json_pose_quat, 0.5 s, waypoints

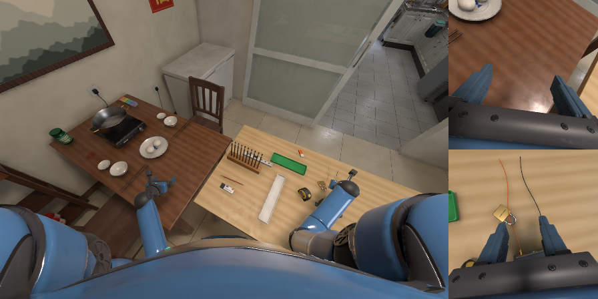R 397 -639 133, 35 -47 -81, -56 -80 23, 50. L 462 322 147, 74 -2 -68, -1 -100 2, 94. Base. Camera 103 -2 931, 58 -2 -82, -3 -100 0
{"right": {"position": [0.397, -0.639, 0.133], "rotation": [0.190, 0.917, -0.252, 0.244], "gripper": 0.050}, "left": {"position": [0.462, 0.322, 0.147], "rotation": [0.010, 0.915, -0.003, 0.402], "gripper": 0.094}, "base": [0.000, 0.000, 0.000]}

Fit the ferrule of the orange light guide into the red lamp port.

{"done": true}
